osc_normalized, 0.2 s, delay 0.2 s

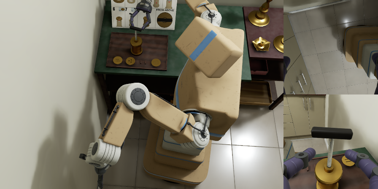R 401 -389 214, 11 94 -33, 99 -11 3, 46, tips 0 -32 146, 0 30 147. L 344 441 294, 0 0 -100, 0 -100 0, 126, tips 0 75 146, 0 -74 147. Base. Camera 141 619 1432, 10 -43 -90, -98 -22 -1

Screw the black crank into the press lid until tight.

[-0.004, -0.008, 0.121, -0.202, -0.303, 0.188, -0.30, 0.000, 0.000, 0.000, 0.000, 0.000, 0.000, 0.000, 0.000, 0.000, 0.000, 0.000, 0.000, -1.00, 0.000, 0.000, 0.000, 0.000, 0.000, 0.000, 0.000, 0.000, 0.000]
